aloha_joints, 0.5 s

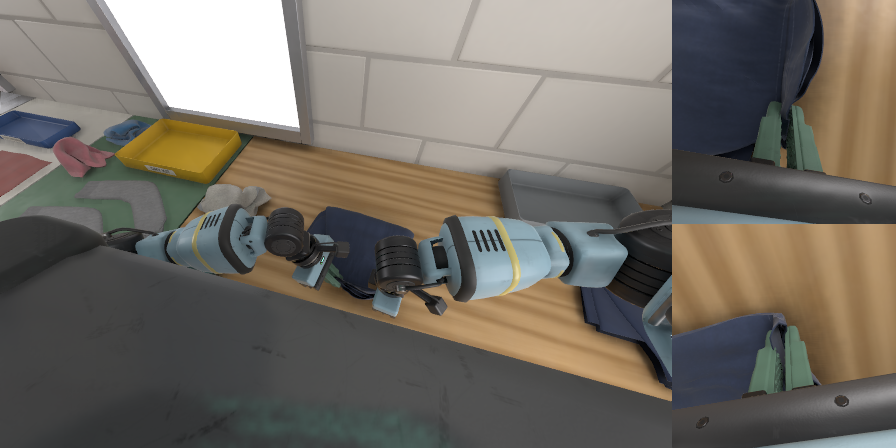R joints 98 18 -109 117 -113 82 22, 335 -60 831, 7 -11 -99, -99 14 -8, 5. L joints 57 41 -65 122 60 -71 -30, 346 71 833, 1 -47 -88, -99 13 -9, 7. Torso joints 462. Base. Head 15 55. Camera 148 19 1368, 55 15 -82, 26 -97 0
[0.988, 0.714, -1.140, 2.136, 1.044, -1.240, -0.522, 0.07, 1.713, 0.320, -1.908, 2.039, -1.971, 1.432, 0.377, 0.04, 0.462, 0.000, 0.000, 0.000, 0.261, 0.961]

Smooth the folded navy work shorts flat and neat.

[0.993, 0.706, -1.146, 2.125, 1.067, -1.262, -0.519, 0.31, 1.701, 0.329, -1.904, 2.035, -1.963, 1.417, 0.371, 0.14, 0.462, 0.000, 0.000, 0.000, 0.259, 0.961]
